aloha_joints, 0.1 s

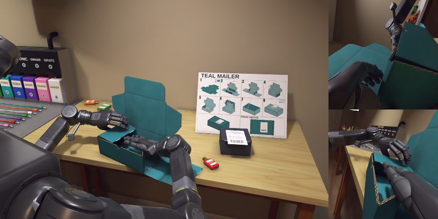R joints 53 16 -46 73 97 -60 -39, 517 58 18, -18 52 -84, 34 83 44, 27, tips 56 104 74, 27 141 100, 5 150 106, -17 145 97, -40 123 85. L joints 35 23 2 83 89 -71 -93, 596 207 76, 66 -43 -62, 2 83 -55, 62, tips 15 -9 124, 21 -86 125, 4 -86 126, -13 -85 121, -27 -85 110. Torso joints 262. Base. Camera -130 -514 608, 76 51 -40, 55 -84 -2
[0.614, 0.399, 0.034, 1.456, 1.560, -1.241, -1.618, 0.65, 0.015, -0.009, 0.124, 0.021, -0.086, 0.125, 0.004, -0.086, 0.126, -0.013, -0.085, 0.121, -0.027, -0.085, 0.110, 0.932, 0.283, -0.808, 1.278, 1.694, -1.042, -0.672, 0.28, 0.056, 0.104, 0.074, 0.027, 0.141, 0.100, 0.005, 0.150, 0.106, -0.017, 0.145, 0.097, -0.040, 0.123, 0.085, 0.262, 0.000, 0.000, 0.000]

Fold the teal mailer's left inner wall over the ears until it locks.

[0.655, 0.415, -0.012, 1.441, 1.517, -1.259, -1.620, 0.45, 0.016, -0.027, 0.122, 0.021, -0.077, 0.124, 0.004, -0.081, 0.125, -0.013, -0.081, 0.121, -0.028, -0.082, 0.109, 0.916, 0.277, -0.798, 1.256, 1.716, -1.047, -0.691, 0.28, 0.056, 0.105, 0.074, 0.027, 0.143, 0.097, 0.005, 0.153, 0.102, -0.017, 0.145, 0.097, -0.040, 0.123, 0.085, 0.262, 0.000, 0.000, 0.000]
